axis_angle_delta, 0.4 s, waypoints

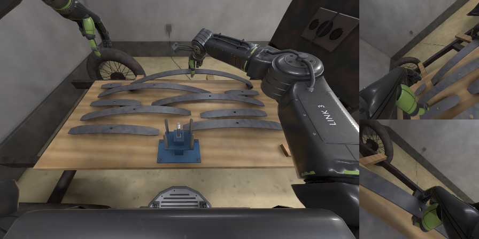R 707 -69 105, 5 0 -100, 100 2 5, 27, tips 16 26 124, 23 69 125, 6 66 124, -10 40 63, -21 39 57. L 574 279 281, 0 0 -100, -100 -1 0, 63, tips 15 -8 124, 24 -86 125, 6 -86 125, -10 -40 66, -21 -39 60. Base. Head 0 52. Camera 99 1 467, 61 0 -79, 0 -100 0

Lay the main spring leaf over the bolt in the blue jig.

right position: 0.0 0.0 0.7; rotation: 0.26 -0.96 0.10 0.2; gripper: 1.1; thumb: 0.2 2.1 -0.6; index: -0.1 -1.3 -0.3; middle: -0.1 -0.7 -0.2; ring: 0.0 0.0 -0.4; little: 0.0 0.0 -0.3
left position: 0.0 0.0 0.0; rotation: 0.86 -0.50 -0.01 0.1; thumb: 0.0 0.0 0.0; index: -0.1 0.0 0.0; middle: 0.0 0.0 0.0; ring: 0.0 0.0 0.0; little: 0.0 0.0 0.0
